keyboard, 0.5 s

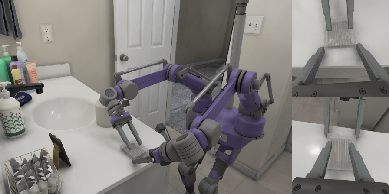R -29 475 643, 53 62 -58, -74 0 -68, 40. L 9 495 598, -53 62 58, 74 0 68, 77. Camera 509, 1 38 92, 100 -3 0

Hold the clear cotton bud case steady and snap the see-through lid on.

R> a1 r9 w1 L> x3
